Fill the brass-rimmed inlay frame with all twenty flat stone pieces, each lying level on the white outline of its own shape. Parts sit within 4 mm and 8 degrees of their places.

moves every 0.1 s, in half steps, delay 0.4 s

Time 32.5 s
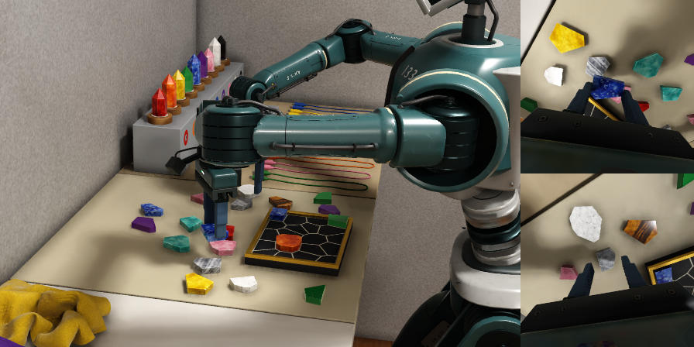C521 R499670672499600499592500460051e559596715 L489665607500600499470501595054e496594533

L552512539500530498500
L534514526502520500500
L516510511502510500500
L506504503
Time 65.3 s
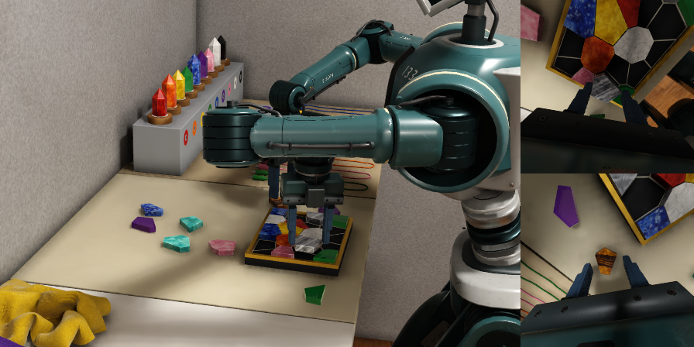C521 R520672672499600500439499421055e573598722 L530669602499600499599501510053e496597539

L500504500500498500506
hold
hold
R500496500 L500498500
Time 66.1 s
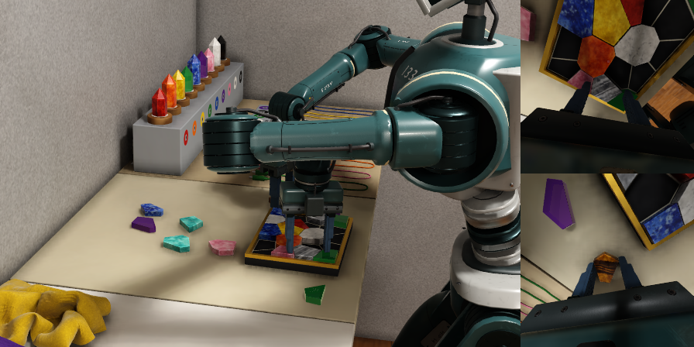C521 R520677672499600500439499421041e572600722 L530673602499600499599501510059e496599540

R511458473500466500500e490476496 L456478462500466500500
R512464464500454500500 L441484453500456500500
R516478456500444500500 L431492452500448500500
R519492450500438500500 L426496457500440500500
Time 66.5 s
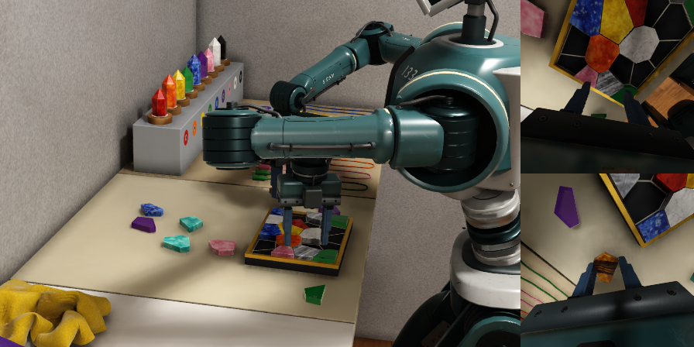C521 R520670671499600500444499417041e573598722 L528668601499600499599501515059e496597537

R519498449500436500500 L427500467500438500500
R519500449500436500500 L429500476500438500500
R519500449500438500500 L435500489498440502500
R521500449498438500500e465494480 L439500502498440502500e497498504
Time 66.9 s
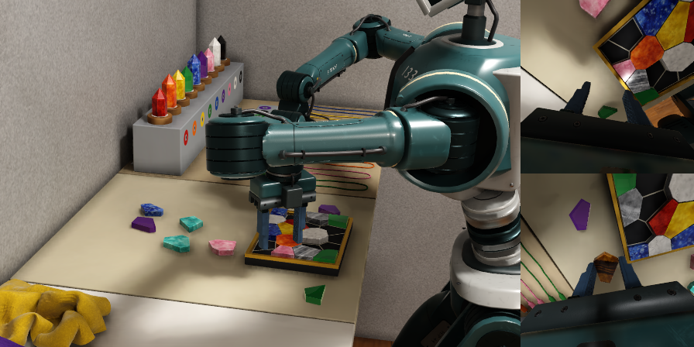C521 R524664662499600500478500403041e570594721 L515665591500600499587501549059e498594522

R521500451498436500500 L443500514500440500500e493496515
R519500450500436500500 L443500523500438500500
R519500449500436500500 L447500535500438500500
R519498449498436500500 L451500546500440502500
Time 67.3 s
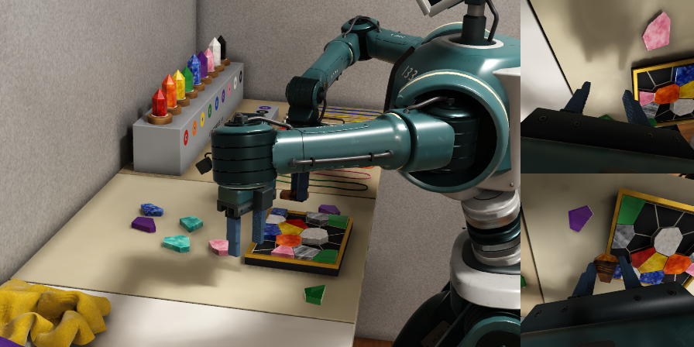C521 R528664651499600500526500403041e563595718 L500665586500600499556501583059e500595514

R519498449498436500500 L455500559500440502500
R519500449500436500500 L459500572502438500500
R519500449500436500500 L463500583502438500500
R521500451500438500500e461496457 L466502593500440502500
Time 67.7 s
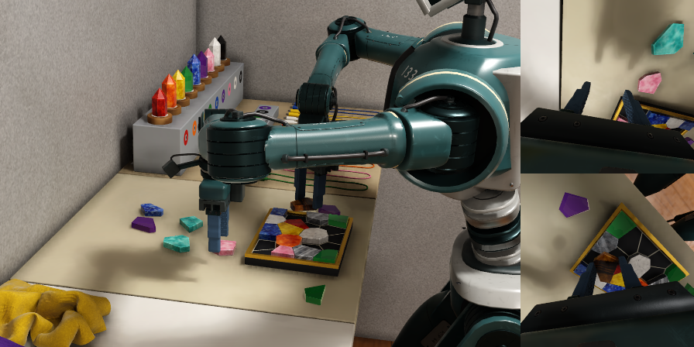C521 R533664640499600499569500428041e555594712 L488665592501600499511501599059e499595519

R521500451500436500500e461494455 L469508606500440502500
R519500450500438500500e463496455 L472514613502440500500
R516504454498444500500e469500456 L479518612502446500500
R515508462498452500500 L482520604500454502500
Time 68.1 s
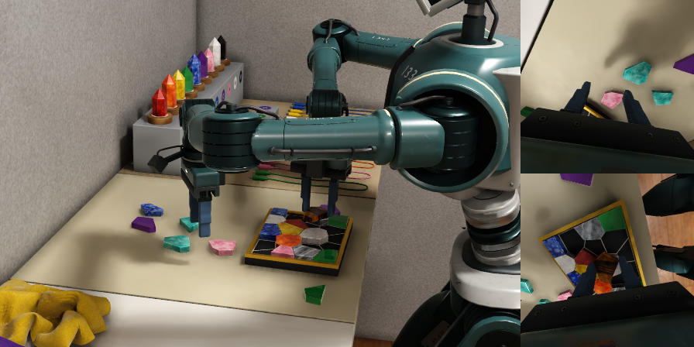C521 R537664628499600499595500470041e546594703 L478665609501600499464501593059e496597535

R513512474500464500500 L488520581500466502500
R507514481500476500500 L494518556502478502500
R502510490500488500500 L495510528502490502500
R500504498 L498504510
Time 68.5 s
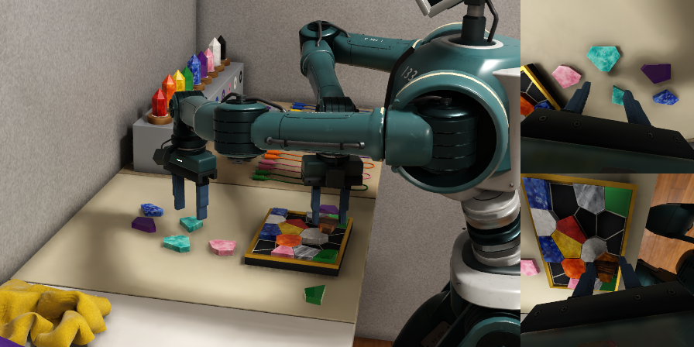C521 R541665618500600499599500515041e538593693 L472668633501600499428502570059e499600562

hold
L500500500
L498502500
R500508500 L500514500
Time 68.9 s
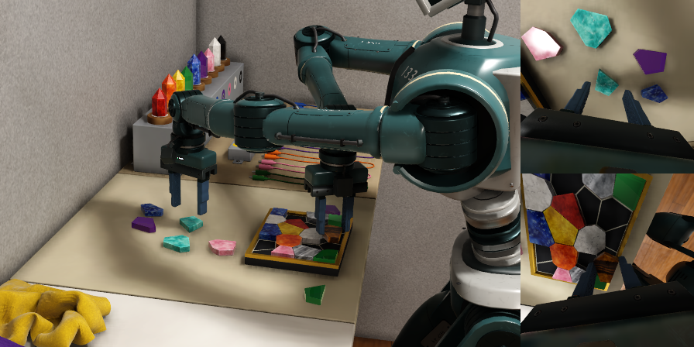C521 R543667615500600499595500530041e535595688 L471671643500600499419501558059e506604579

R500516500 L500526500
R500524500 L500528500
R500526500 L500522500
R502518500 L500516500
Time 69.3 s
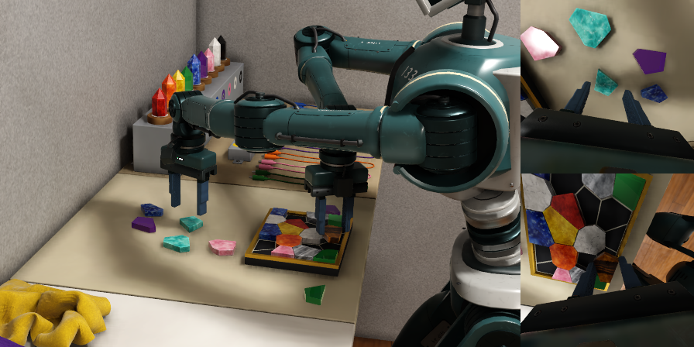C521 R543667615500600499595500530041e535595688 L471672643500600499419500559059e506604579

R500510500500500500510 L500510500500500500481
R500504500500500500506 L500506500
hold
R500500500
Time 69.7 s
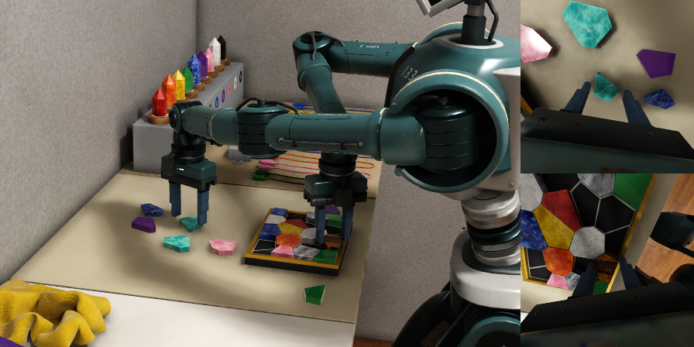C521 R543672615500600499596500530041e535598688 L471677643500600499419501559059e507607580

R500498500 L500498500
R498488500 L500484500500500500494
R500476502 L502466498
R501472516500496500500 L512456490500506500500
R502474535500490500500 L526456480500514500500
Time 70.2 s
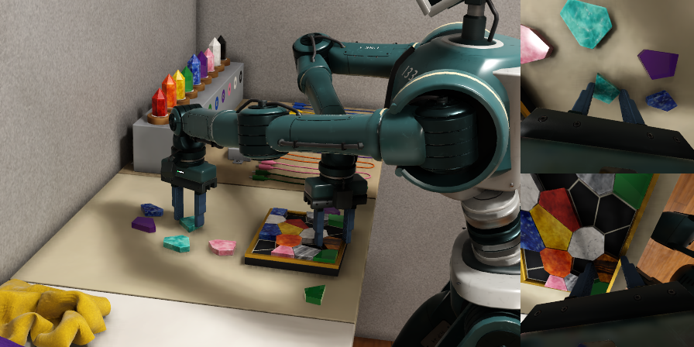C521 R543673615500600499596500530047e535599687 L471678643500600499419501559045e508608580

R504476560500484500500 L544462467500524500500
R507480578500480500500 L560470456500532498500
R510488595500476500500 L572482446500538498500
R510496607500472500500e600476592 L579494441498542498500
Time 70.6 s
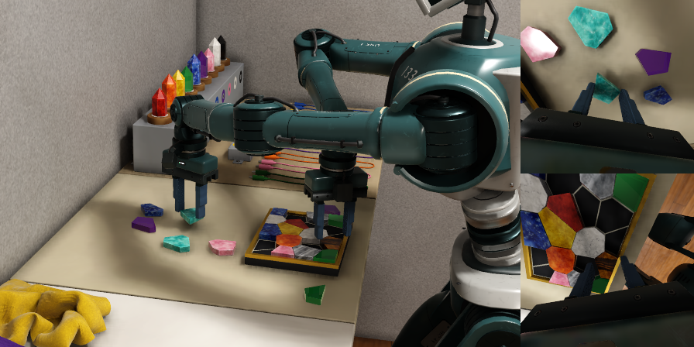C521 R543669616500600499595500531047e536596689 L472672642500600499420500560045e505604577

R503504610502470500500 L582500437498544498500
R500510608502470500500 L582500437498544500500
R505516600502472498500 L575502444498540500500
R512520585500476498500 L563506452498534498500e496490465
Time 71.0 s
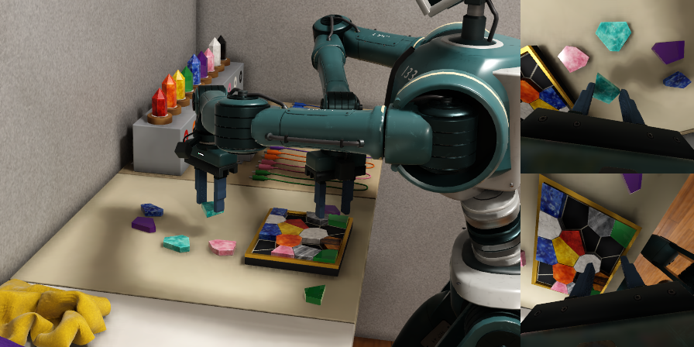C521 R544665633500600499589501545047e549591706 L484666633499600500436499577045e498599561

R511520563500484500500 L547512465500524498500e498496475
R507518540502490500500 L530514477500516498500
R504510521502494500500 L516510489
L505504497500504500500
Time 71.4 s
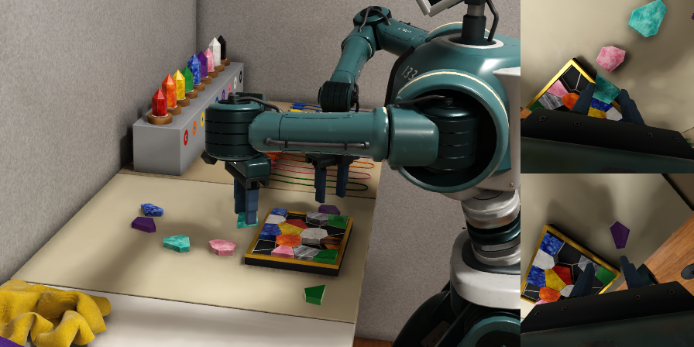C521 R545667656500600499578501563047e573590723 L502666620499600499464500593045e496597547

L500500500
hold
R500502498 L500502500
R500514500 L500508500
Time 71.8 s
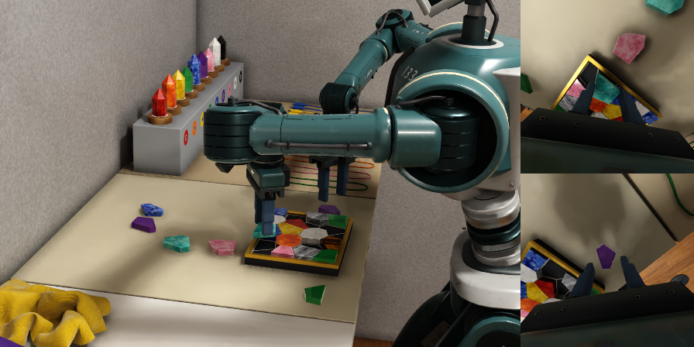C521 R546670666500600499571501570047e585592726 L510668615500600500476500597045e496597543

R500526500 L500514500
R500528500 L498518500
R500524500 L500518500
R500518500 L500514500
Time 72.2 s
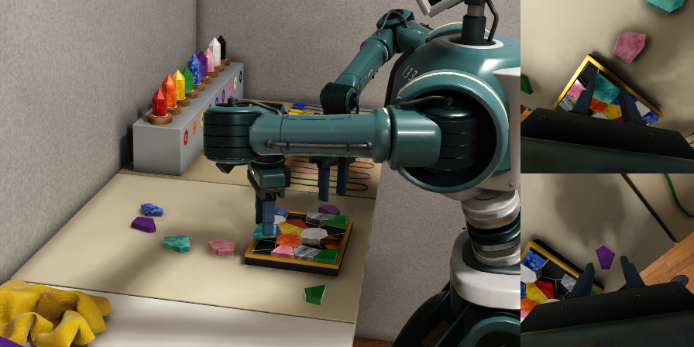C521 R547670666500600499571501570047e585592726 L510668615500600500477500597045e496597543

R500510500500500500482 L500508500500500500510
R500504500 L500504500500500500506
hold
hold
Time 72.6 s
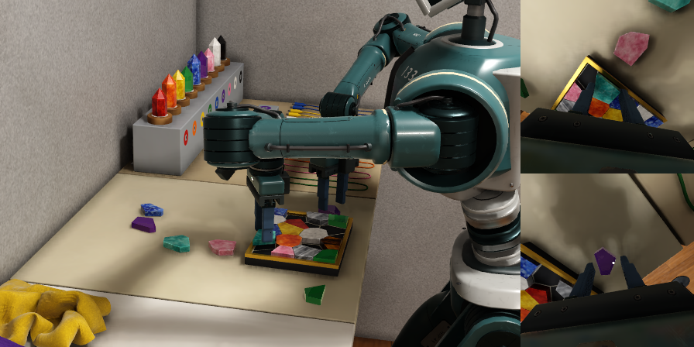C521 R547676666500600499571501570047e583594726 L509672615500600500477500597045e496599544

R500498500 L500498500
R500484500500500500494 L500488500
R500468498 L498476500500500500516
R496458487500504500500e492478497 L484472501500498500500
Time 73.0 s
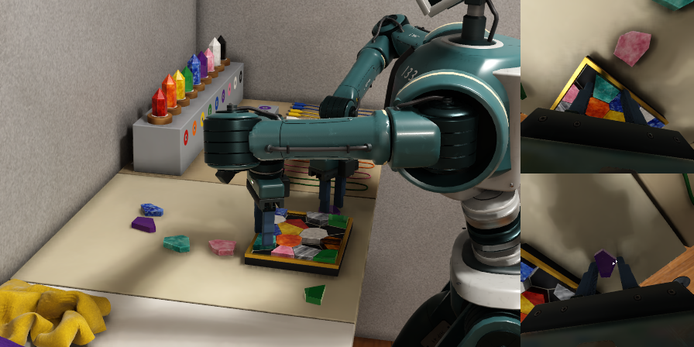C521 R546677666500600499571501570035e583595726 L509673615500600500477500597051e496600544

R488456474500512500500 L463474504498496500500
R480464454500520500500 L436484505498494500500
R474476441500526500500 L415494508500492500500
R468488427500530500500 L397500509502488500500
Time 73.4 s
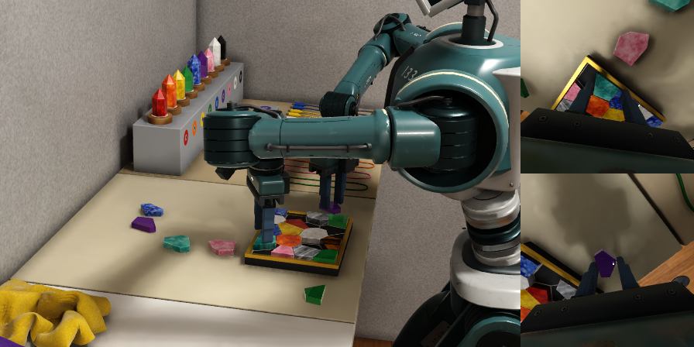C521 R547674666500600499571501570035e584593726 L509670615500600500477500597052e496598543

R467496423500534500500e403496449 L391506509500488500500
R470500428500532500500e415498449 L397512511500490500500
R474500437498528500500e435504454 L411518509500492502500
R482506452498520500500e455510466 L434520507500494502500
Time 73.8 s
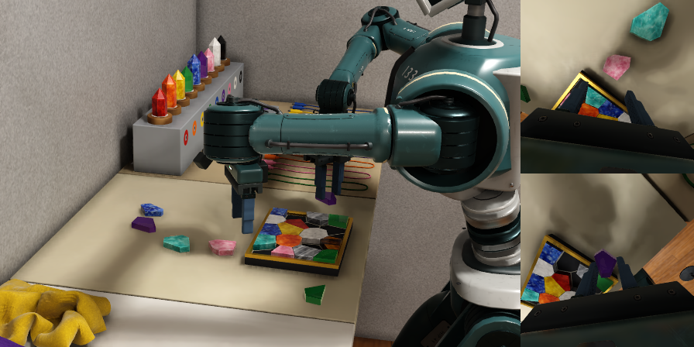C521 R543666657500600500581501559035e573589722 L496667616500600499473501596067e496596543

R489510470500512502500e470506474 L457518505502494502500
R495508485500506502500e484504485 L479510502
Re498502500 L494502501
hold
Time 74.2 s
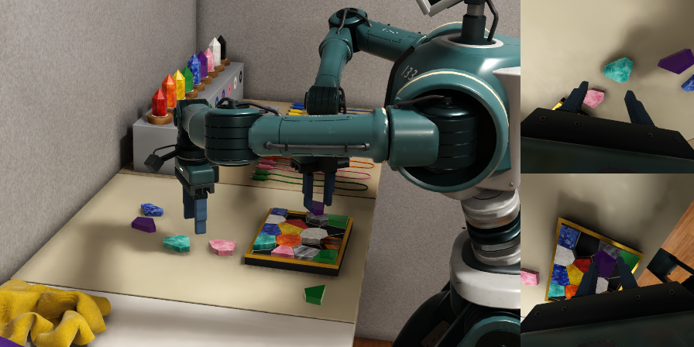C521 R536665641500600500592500539035e554589711 L474669617501600499465501594067e496599548

R500498502500500500500
R498500500 L500502500
R498506500 L500514500
R500514502 L500526500
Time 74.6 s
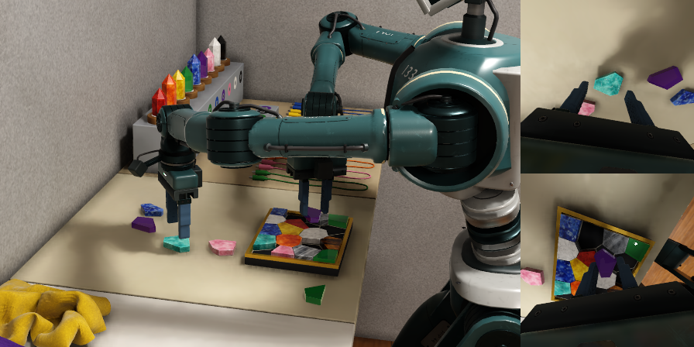C521 R535667636500600499594501533035e550591707 L468671618500600499462501593067e497601551

R500518502 L500528500
R500518500 L500524500
R500514500 L500518500
R500510500500500500510 L500510500498500500480
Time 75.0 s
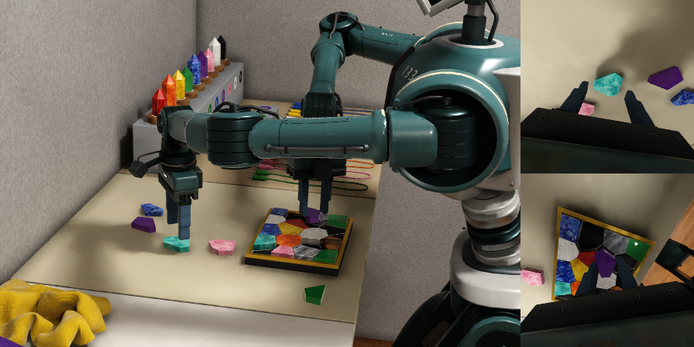C521 R535667636500600499594501533035e550591707 L468673618500600500462500593067e497601551

R502504500500500500506 L500504500
L500502500500500500500
R500500500
hold
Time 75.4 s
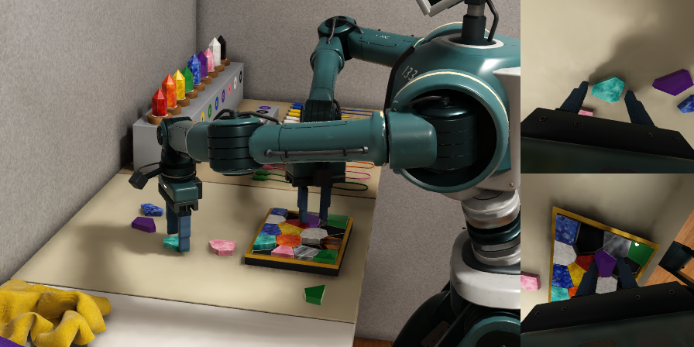C521 R535671637500600499594501533035e550593707 L468678618500600499462500593067e497604552

hold
R500498500 L500498500500500500493
R500488500 L500484500500500500504
R500476502 L502466500
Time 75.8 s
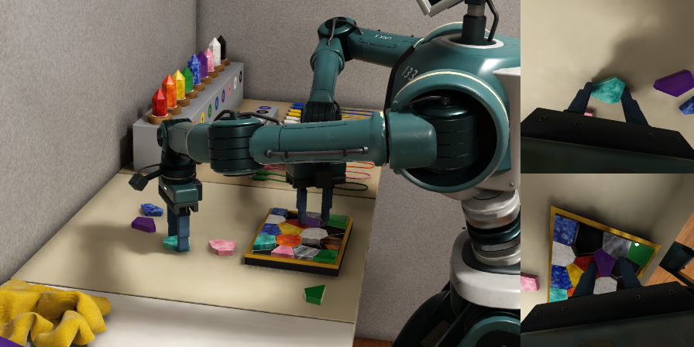C521 R535672637499600499594501533041e550594707 L468678618500600499463501593053e497605553

R505472515500496500500 L518456503500494500500
R514472535500490500500 L535456508500486500500
R524470559500484500500 L559458512500478500500
R531466580500478500500 L580462516500472500500
R536464596500472500500 L598478519500466498500
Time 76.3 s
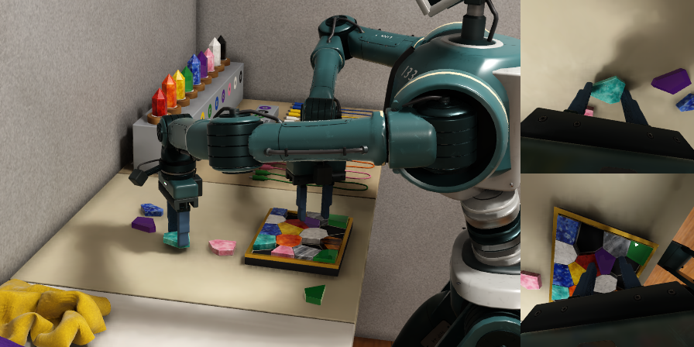C521 R535669637500600499594501533041e550592707 L468675618500600499463501593052e497603552

R540464606500470500500 L608494521500460498500
R544466609500470498500 L612500521500458500500
R542470609502470498500 L612500521500458500500
R538484598502472500500 L610500521500458498500
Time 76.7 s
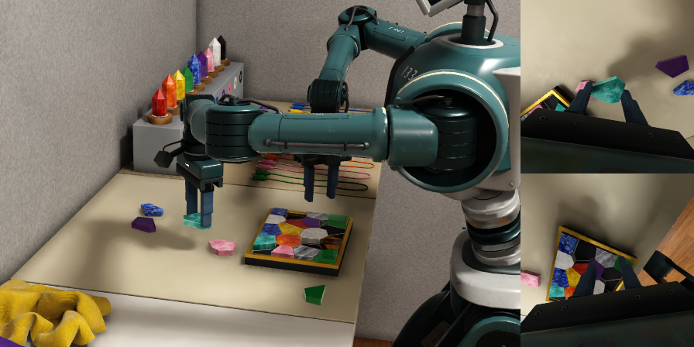C521 R539662649499600499590501544041e564588718 L480666621499600499449500586052e496597549

R532498585502476498500 L610500519500458498500
R524510563502482498500 L610500519500458500500e513498553
R517514544500488500500 L610502521500458500500e515498555
R508510524500494500500 L598504519500464498500
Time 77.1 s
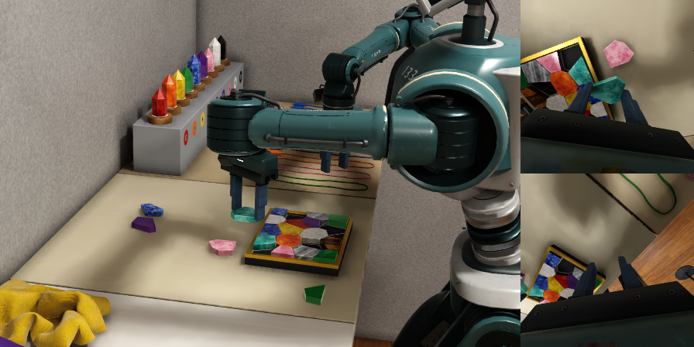C521 R548655673499600499577501563041e598589728 L504665626499600500425500566052e497597553

L585508515500468498500
L563512511500476500500
L541514507500484500500
L519510505
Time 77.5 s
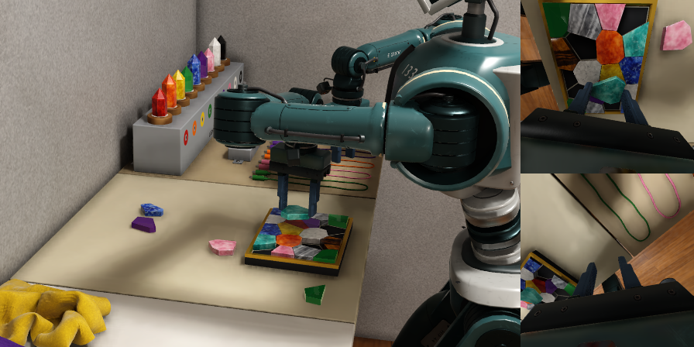C521 R554656687499600499567501574041e618594727 L529665630499600500408499540052e499596563

hold
L500500500
hold
L500500500
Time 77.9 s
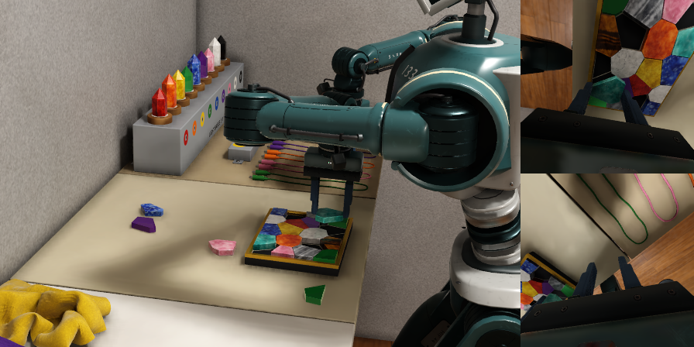C521 R554656688500600499567501574041e618594727 L543668633499600500402499522052e502599572

L500506500500498500500
L500514500
L500516500
L500516500
L500514500
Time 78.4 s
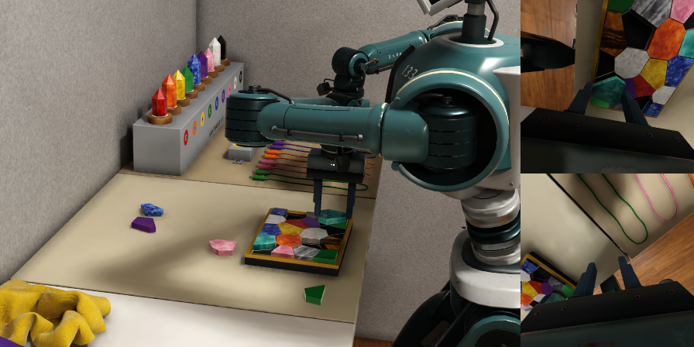C521 R554656688500600499567501574041e618594727 L544668633499600500402499521052e503600573

L498510500500500500510
L498504500500500500506
L500502500
hold
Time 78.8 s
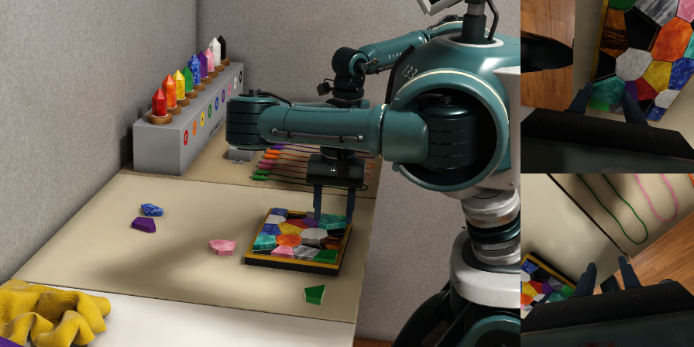C521 R554656688500600499567501574041e618594727 L544672633500600500402499521052e503601573

R500500500500500500515 L500498500
L500486500
R498500498 L498476498
R482502497 L492474488500490500500
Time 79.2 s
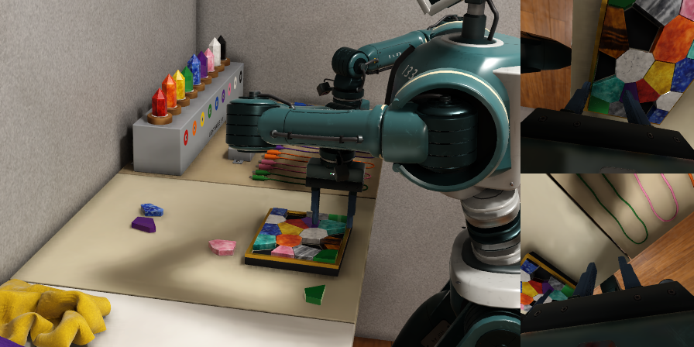C521 R554656688500600499567501574041e618594727 L544673633499600500402499521058e503602573

R464502496500502500500 L484474477498480500500
R440504494500506500500 L472470463498468500500
R420508492500508500500e408474504 L462466449500456500500
R404510490500508500500e393470498 L454464439500446500500
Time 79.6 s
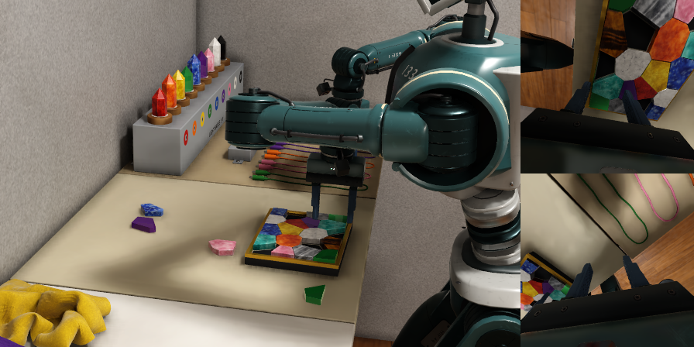C521 R553656688500600499567501574056e618594727 L544670633499600500402499520058e503601572

R394510490500508500500e388478489 L449464432500440500500
R390512489500508500500e388484479 L447466430500438500500
R390514489500508500500e393492471 L447466430500438500500
R390514489502508502500e399496464 L447478430498438500500
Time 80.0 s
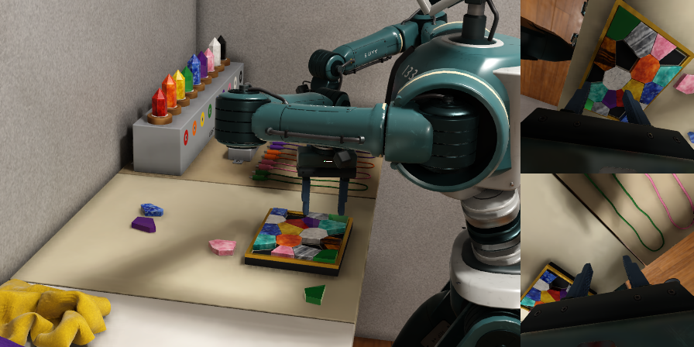C521 R539658686500600499570501571056e603590729 L537663624499600500400499491058e499597563

R390516489502508502500 L447492430498438500500
R390516491500508502500 L447500430498438500500
R390516491500508502500 L447500430500438500500
R390516491500508502500 L449500430500438500500
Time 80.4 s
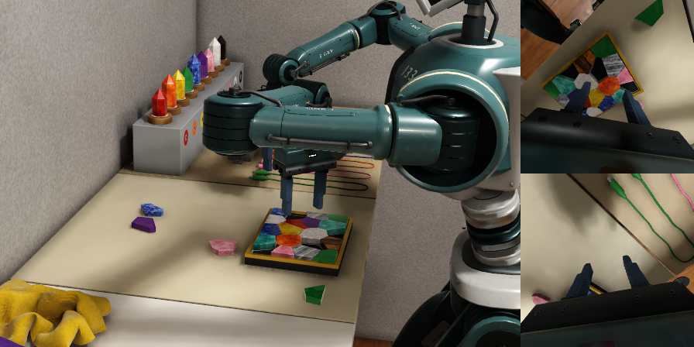C521 R515660683501600499575500567056e578586724 L526655608499600501415500447058e496592542

R392516489500510500500 L449500432500440500500
R402514491500508500500 L452504439498446500500
R416514494502506502500 L459508446498454500500e524498445
R440510496502504502500 L470514460498466502500
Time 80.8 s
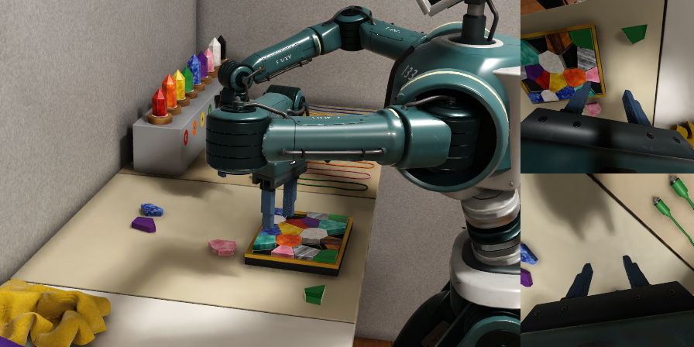C521 R490664680500600499579501562056e558588714 L514655592499600500450500413058e498592522

R462506497500504500500 L482516475500478502500
R480504501 L492510488500488500500
hold
L500500500
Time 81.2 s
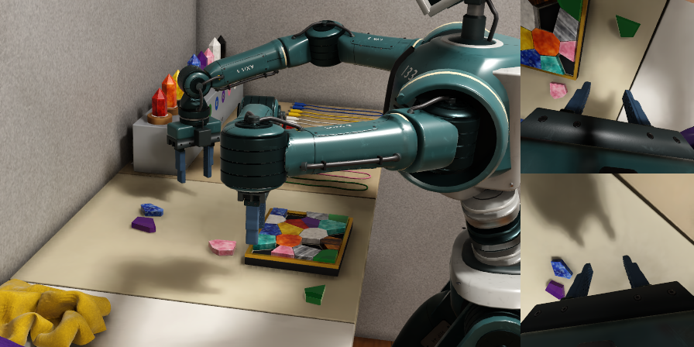C521 R470667677500600499582501557056e542594698 L505656579500600500487500401058e504592506

hold
hold
hold
B500498504
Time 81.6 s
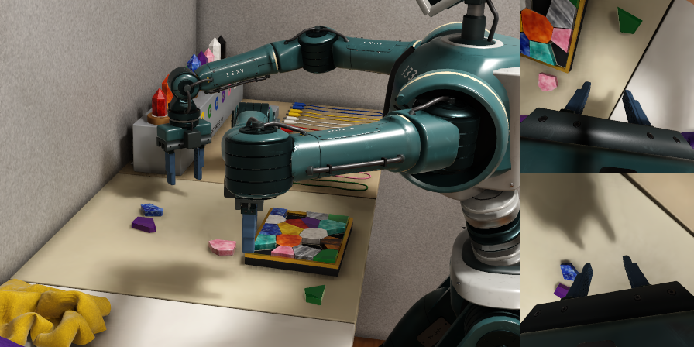C521 R466668677501600498583501556056e538596693 L503658577499600500495500400058e505593503

B499493514
B498486528
B497480542
B496474553
B495470561
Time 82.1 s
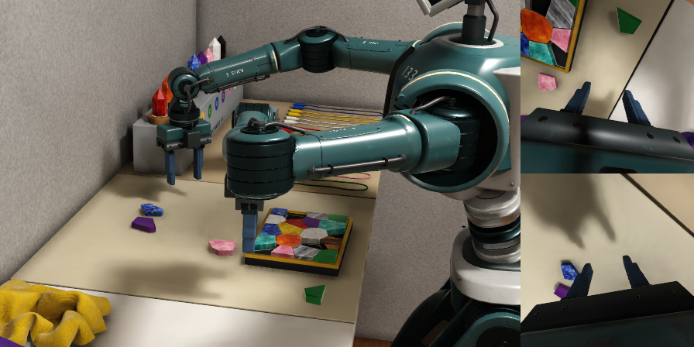C521 R465667677500600498582501557056e538596693 L503658576499600499495499400058e506593503

B496468565
B496467566
B496468564
B496472558
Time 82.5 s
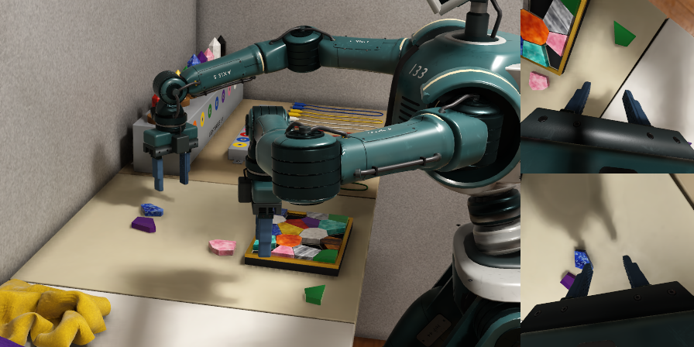C521 R459667666501600498574501568056e529596692 L510658572499600499509500400058e520593500

B497477548
B498483536
B498489522
B499496509
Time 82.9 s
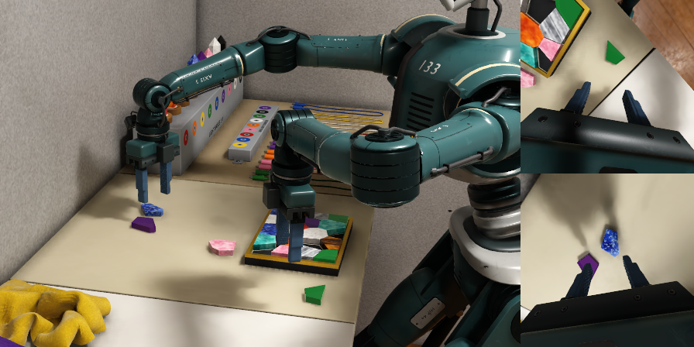C521 R452667650501600499559501581056e516596690 L521658568499600499529499404058e546593499

hold
hold
hold
hold
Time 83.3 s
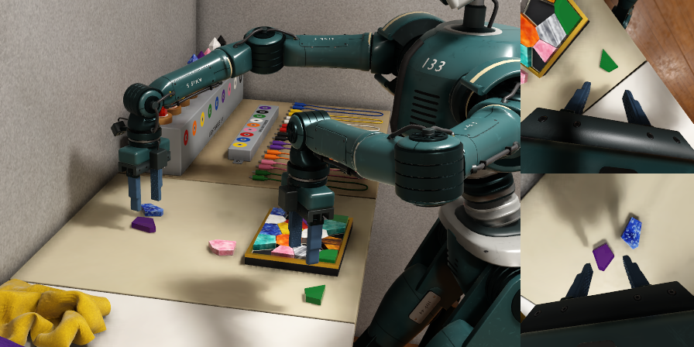C521 R450667642501600499551501586056e508596687 L526658567500600499538499408058e560593501

R501522496
R499544494500498500500
R499542496
R500528498
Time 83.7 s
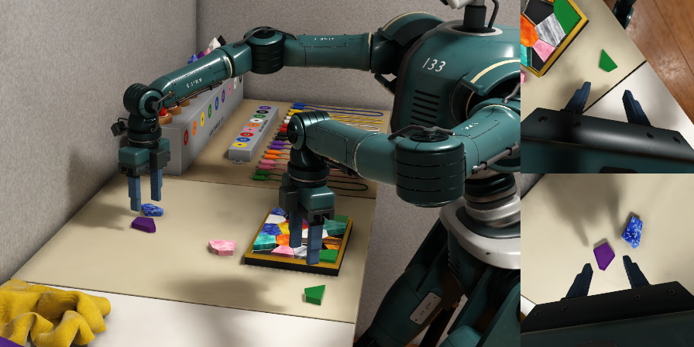C521 R450667642501600499551501586056e508596687 L526658567500600499538499407058e560593501

R502516500
R500510500500500500481
hold
hold
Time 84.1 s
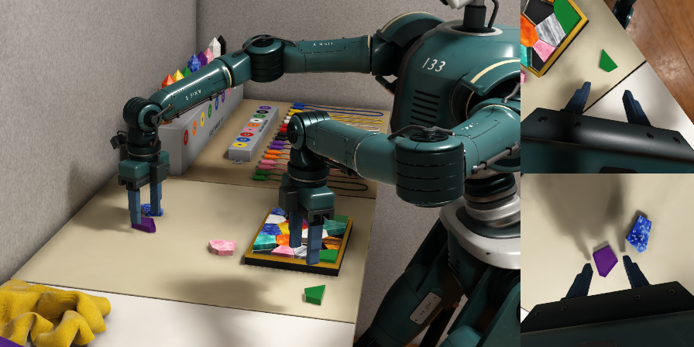C521 R450675641501600499550501587056e508600684 L526658567500600499538499407058e560593501

R500500500
hold
hold
R500498500500500500493
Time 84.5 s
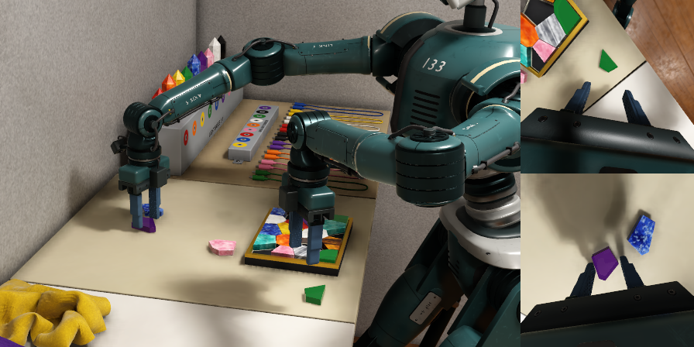C521 R450677641501600498550501587042e508602684 L526658567500600499538499407058e560593501

R500484500500500500504
R502468500
R517458495
R535456488
R554458479
R574464472500498500500
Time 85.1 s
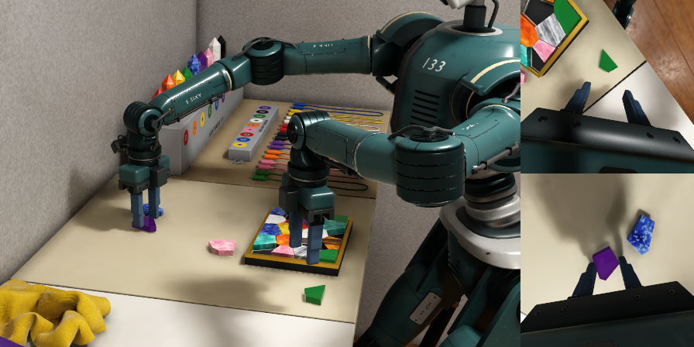C521 R450676641501600499550501587041e508601684 L526658567500600499538499407058e560593501

R591478467
R602492463
R606500462500498498500e505480515
R606502462
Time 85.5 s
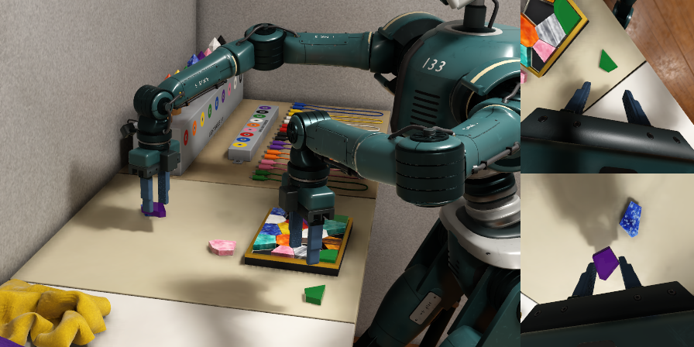C521 R457666638501600499550501587041e509594691 L526658567500600499538499407058e560593501

R606500462500498498500
R606500460
R606500460500498500500
R606500462
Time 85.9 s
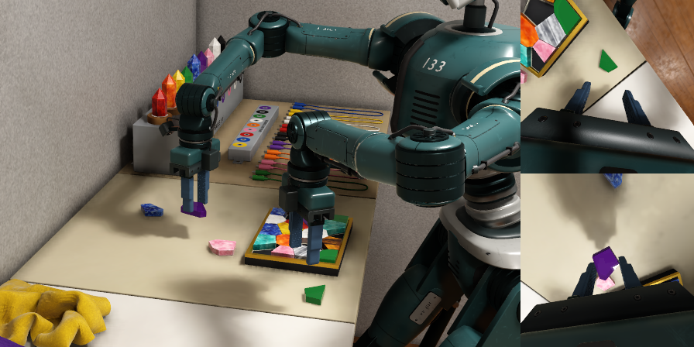C521 R479664631500600499549501587041e510589697 L526658567500600499538499407058e560593501

R604500461498498500500e493494460
R602500463498498498500e493492456
R595504468500498498500
R580508471
